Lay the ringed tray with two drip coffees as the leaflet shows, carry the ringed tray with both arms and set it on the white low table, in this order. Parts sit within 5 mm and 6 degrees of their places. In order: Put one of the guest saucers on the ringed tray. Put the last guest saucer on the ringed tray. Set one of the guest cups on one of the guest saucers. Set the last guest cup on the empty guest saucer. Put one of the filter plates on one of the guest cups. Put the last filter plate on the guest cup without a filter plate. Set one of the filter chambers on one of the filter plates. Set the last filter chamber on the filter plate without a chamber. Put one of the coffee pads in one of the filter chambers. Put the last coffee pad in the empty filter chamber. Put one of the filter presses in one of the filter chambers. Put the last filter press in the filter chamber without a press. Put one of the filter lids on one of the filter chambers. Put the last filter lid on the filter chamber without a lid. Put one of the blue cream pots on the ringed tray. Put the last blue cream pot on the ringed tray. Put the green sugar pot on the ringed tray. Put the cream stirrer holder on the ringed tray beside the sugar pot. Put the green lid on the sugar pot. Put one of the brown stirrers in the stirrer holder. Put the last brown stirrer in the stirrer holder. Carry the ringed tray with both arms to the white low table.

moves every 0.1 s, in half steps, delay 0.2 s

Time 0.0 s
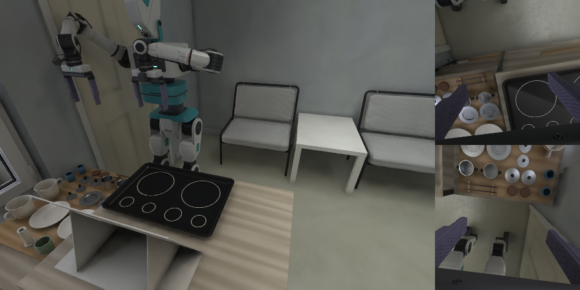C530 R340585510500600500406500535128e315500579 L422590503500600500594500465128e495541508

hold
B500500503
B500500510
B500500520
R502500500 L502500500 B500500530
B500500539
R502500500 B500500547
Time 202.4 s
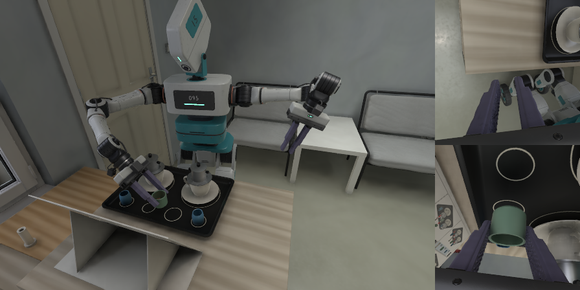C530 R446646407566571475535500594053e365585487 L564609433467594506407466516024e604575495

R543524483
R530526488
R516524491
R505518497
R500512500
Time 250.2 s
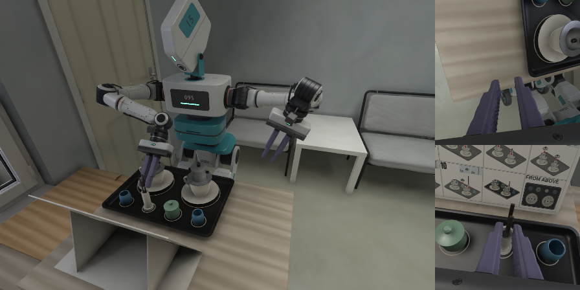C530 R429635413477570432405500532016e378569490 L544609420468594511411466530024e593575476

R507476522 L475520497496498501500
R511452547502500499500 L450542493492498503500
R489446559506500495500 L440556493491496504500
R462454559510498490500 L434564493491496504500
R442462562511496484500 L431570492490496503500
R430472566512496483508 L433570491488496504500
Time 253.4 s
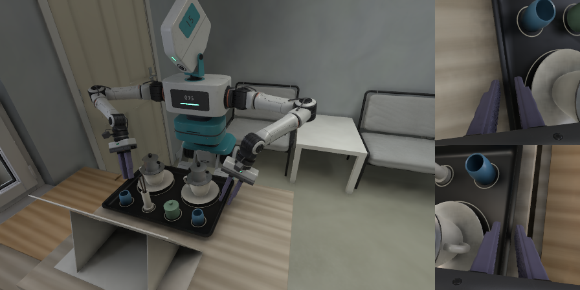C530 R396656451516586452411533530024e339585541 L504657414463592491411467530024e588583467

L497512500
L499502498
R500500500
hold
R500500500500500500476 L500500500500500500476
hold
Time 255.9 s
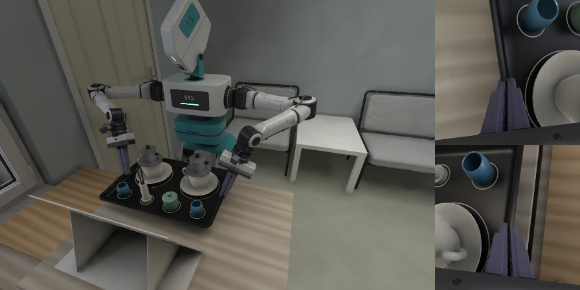C530 R395647452516587453410533530003e338582544 L502648416464593491410468530003e587579466

R468486530494502499500 L469484526495500504500
R474490525496502501500 L476488521495500504500
R481490517494502502500 L484488515495500504500
R489490509 L490488507495500506500
R495490504494500499500 L497488502496500505500
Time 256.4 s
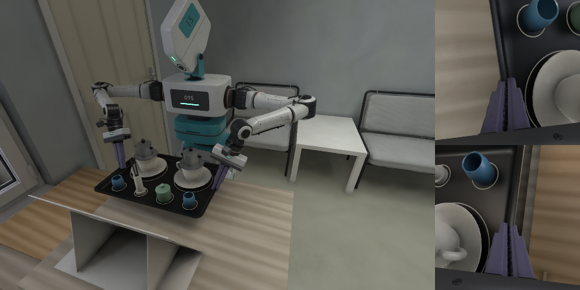C530 R387646459515585450410533529003e337583557 L494647424463592488411468531003e586579466

R497490500494500499500 L500488497495500504500
R497488500 L500488497495500504500
R497488500496500501500
hold
hold
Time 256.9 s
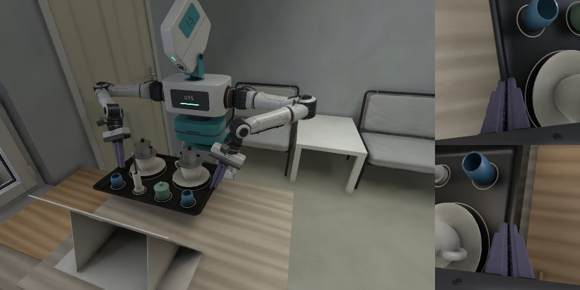C530 R386646460514584448410533529003e337584559 L493647424462591486411468532003e587579466

E501500
E513498
E535495
E564490
E593486
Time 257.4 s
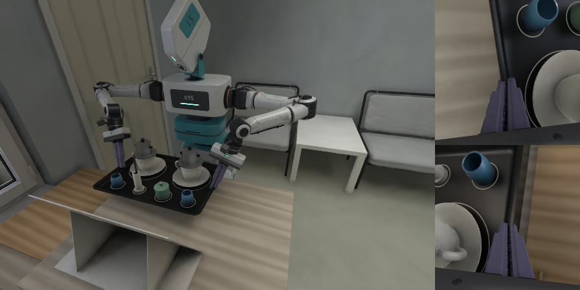C530 R386646460514584448410533528003e337584559 L493647424462591486411468532003e587579466

E619482
E640479
E655476
E662475
E661475
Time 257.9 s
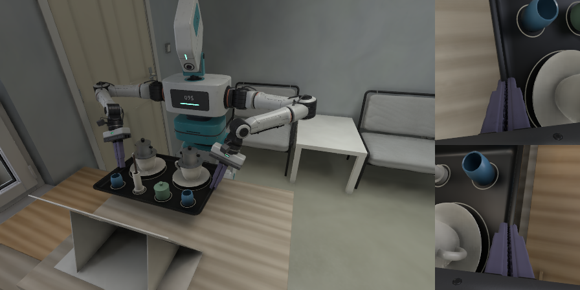C530 R386646460514584448410533528003e337584559 L493647424462591486411468532003e587579466

E653477
E638479
E617482
E590486
E559491
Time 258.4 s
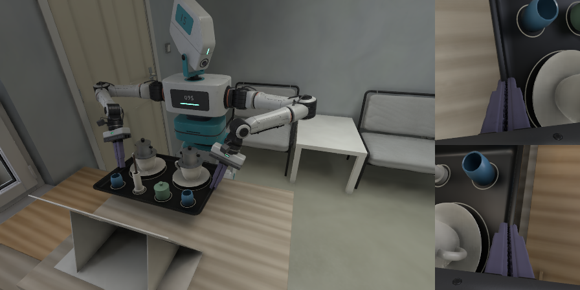C530 R386646460514584448410533528003e337584559 L493647424462591486411468532003e587579466

hold
hold
hold
hold
hold
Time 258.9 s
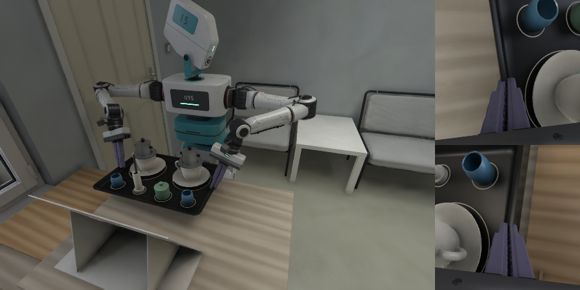C530 R386646460514584448410533528003e337584559 L493647424462591486411468532003e587579466

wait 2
B500500502
B498500508
B497500517
B495500527
R499488498 L504488498 B493500535
B491500543
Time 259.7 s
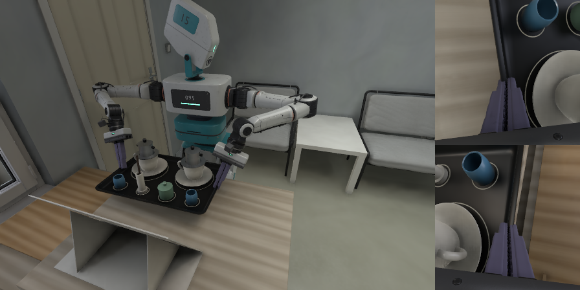C530 R391646457517584449409533524003e337584553 L500647427462591484410468528003e591579473

R500488500 B490499550
B489499557
B488499563
R499488498 L504488499 B487499568
B487499572
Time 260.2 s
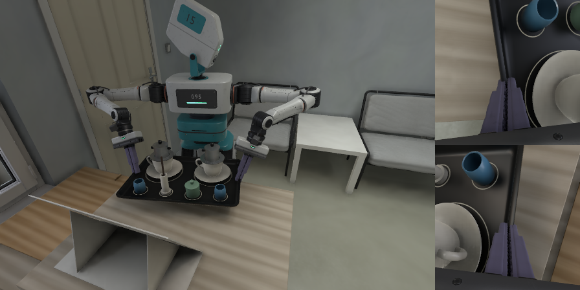C530 R413646447527584453406533505003e340584530 L525647440466591477406468509003e605579504

B486499576
B485499578
B485499579
B485499580
B485499579
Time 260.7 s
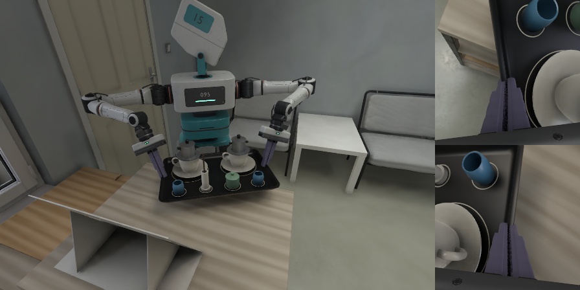C530 R447646441539584463408533477003e353584499 L557647467475591468407467481003e614579552

B485499577
B486499574
B486499571
B487499566
B489499560
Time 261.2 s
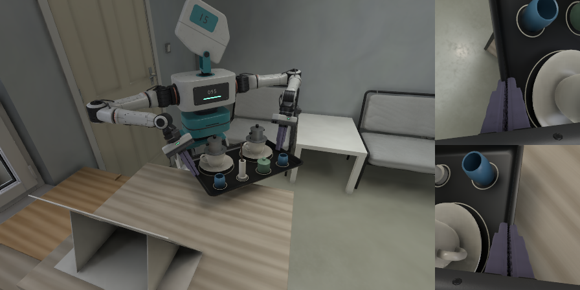C530 R481646445548584476419533451003e374584474 L578647502485591462417467455003e609579600

B490500554
B491500547
B493500539
R497488496 L501486498 B494500531
L502488497 B496500522
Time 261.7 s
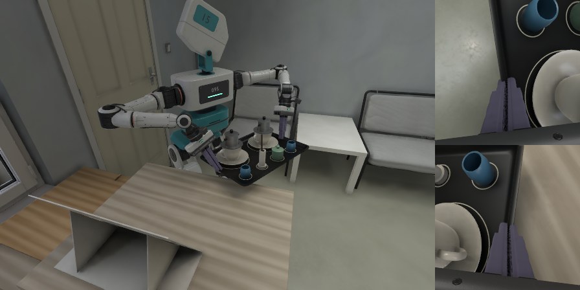C530 R503646454552584486430533436003e392584461 L587647528493591460427467439003e598579630

R497488498 B497500513
L502488497 B500500505
R498488496 B504500504
B511500509
B518500516
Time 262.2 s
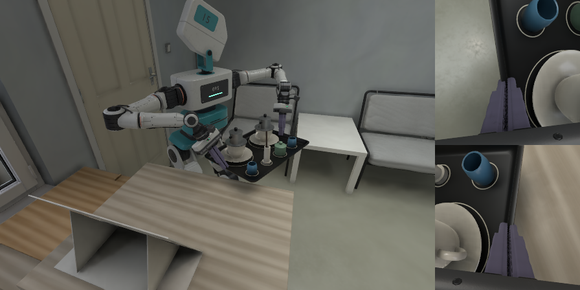C530 R508646456553584488433533433003e397584458 L588647534495591459430468436003e595579637

B525500521
B532501527
L503488500 B538501533
R502490497 B544502538
L504488501 B549502542
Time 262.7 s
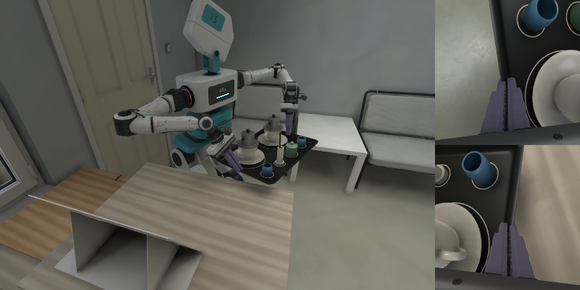C530 R529646449554584493439533427003e419584441 L603647535499591459436468430003e599579637

B554502546
B559502550
R501488499 B562503553
B565504556
R502488499 B568504558
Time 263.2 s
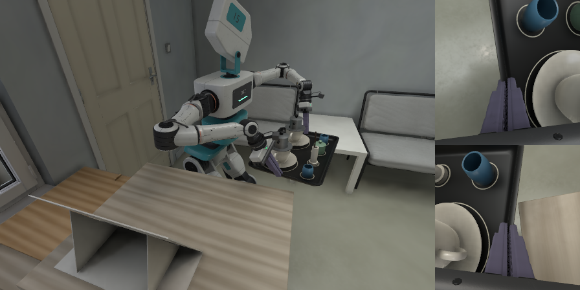C530 R575646442554584503454533418003e468584414 L631647539506591460450468419003e609579640

B569504559
B570504560
L501488502 B570504560
B570504560
B569504559
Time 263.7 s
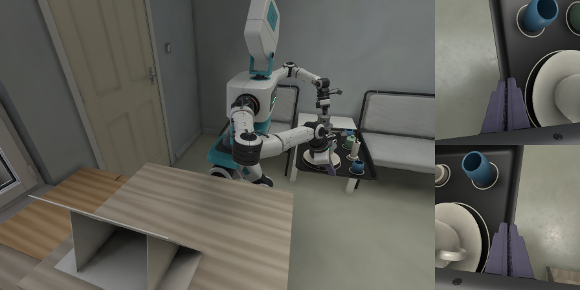C530 R633646445552584515474533409003e535584393 L665647553515591462470468410003e621579645

B566503557
B563503555
B560503552
B557503548
B552502544
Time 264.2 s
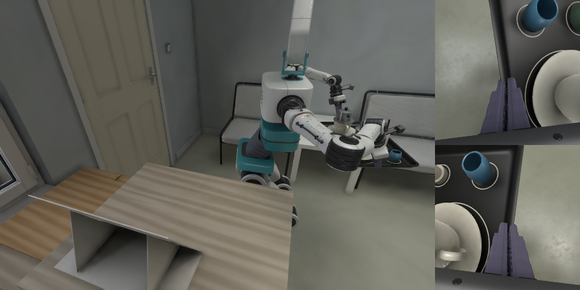C530 R685646460547584526494533406003e601584388 L694647572523591466490468406003e630579653

B547501540
B541501535
B535501530
B528501525
R500486496 B522500519
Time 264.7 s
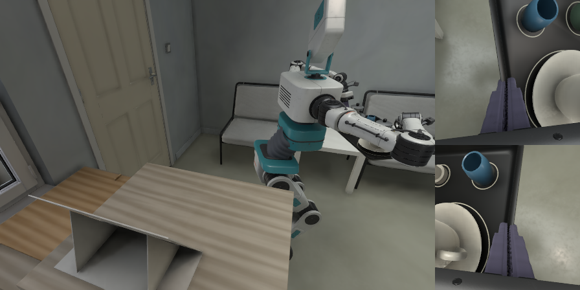C530 R719646476542584533508533406003e646584393 L710647589528591470504467406003e636579659

L500486500 B515500512
L502486500 B508500506
R500488496
hold
hold
